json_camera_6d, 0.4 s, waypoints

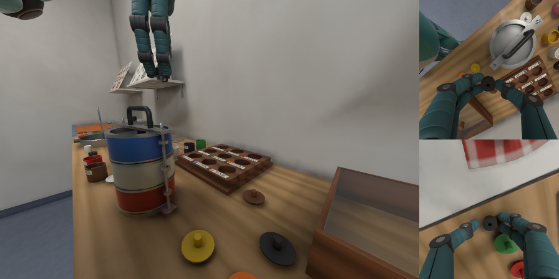R 641 287 -266, 0 97 23, -92 9 -39, 32, tips 0 -25 145, 12 24 147, -12 24 147. L -78 -115 226, -1 97 25, -9 -25 97, 18, tips 0 18 146, 12 -17 146, -12 -17 147. Base. Head 46 14. Camera 229, 0 -97 -25
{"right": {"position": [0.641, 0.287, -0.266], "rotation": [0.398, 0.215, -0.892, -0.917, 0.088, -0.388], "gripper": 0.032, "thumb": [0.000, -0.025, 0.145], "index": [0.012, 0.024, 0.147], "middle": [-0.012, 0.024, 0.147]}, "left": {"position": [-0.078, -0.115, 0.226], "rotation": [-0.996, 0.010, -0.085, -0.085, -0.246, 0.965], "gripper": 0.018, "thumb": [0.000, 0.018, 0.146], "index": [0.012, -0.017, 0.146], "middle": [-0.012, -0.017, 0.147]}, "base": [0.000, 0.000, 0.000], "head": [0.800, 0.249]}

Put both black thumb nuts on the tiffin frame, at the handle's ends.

{"right": {"position": [0.641, 0.286, -0.266], "rotation": [0.384, 0.216, -0.898, -0.923, 0.085, -0.374], "gripper": 0.015, "thumb": [0.000, -0.016, 0.145], "index": [0.012, 0.014, 0.147], "middle": [-0.012, 0.016, 0.147]}, "left": {"position": [-0.078, -0.115, 0.226], "rotation": [-0.996, 0.016, -0.083, -0.085, -0.244, 0.966], "gripper": 0.003, "thumb": [0.000, 0.013, 0.144], "index": [0.012, -0.013, 0.146], "middle": [-0.012, -0.010, 0.145]}, "base": [0.000, 0.000, 0.000], "head": [0.783, 0.249]}
